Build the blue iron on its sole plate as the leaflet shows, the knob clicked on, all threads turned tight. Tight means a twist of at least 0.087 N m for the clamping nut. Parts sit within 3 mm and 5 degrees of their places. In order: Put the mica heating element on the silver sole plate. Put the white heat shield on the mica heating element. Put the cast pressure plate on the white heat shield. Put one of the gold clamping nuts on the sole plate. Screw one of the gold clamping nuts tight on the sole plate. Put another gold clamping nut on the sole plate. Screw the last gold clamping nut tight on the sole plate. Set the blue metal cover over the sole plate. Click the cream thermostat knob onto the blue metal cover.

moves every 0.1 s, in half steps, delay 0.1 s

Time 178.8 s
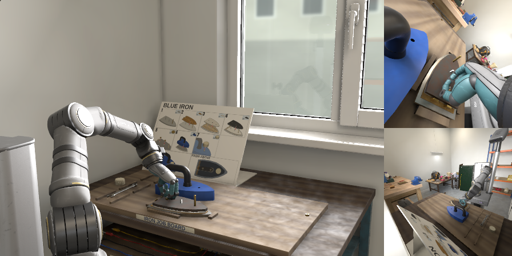C511 R481615552500600501572500431000t517533590i516541592m506538553e427547500

hold
R499498497500500500500
hold
hold
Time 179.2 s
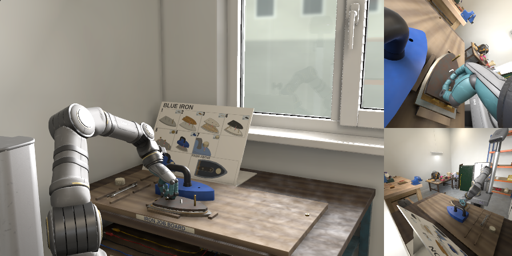C511 R481615552500600501571501430000t517533590i516541592m506538553e427547500

hold
R501498498500500500500
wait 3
Ri502493494
R501498498500500500500
Rt499508495
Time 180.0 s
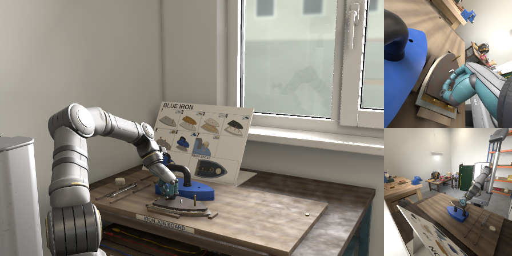C511 R481615553500600502571501430000t517534590i516541591m506538553e427547500

R501498498t499507495i502494494
hold
Rt499505496i501495495
Rt499500498i501501498m500499502
Rt498491500i499511500m500500505
Rt497487501i497516502m500498507
